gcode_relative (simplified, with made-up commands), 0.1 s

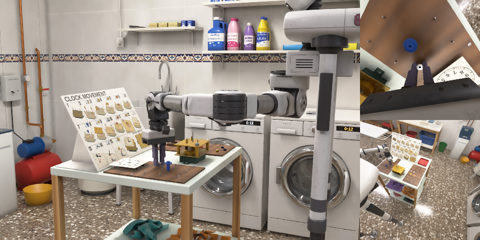R 669 154 19, 0 0 -100, 57 82 0, 14. Base. Camera 53 1456 403, 37 -91 -16, -93 -38 0

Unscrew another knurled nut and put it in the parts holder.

G91 G1 X0.3 Y0.1 Z-1.3 A0.0 B0.0 C-4.8 S0.0
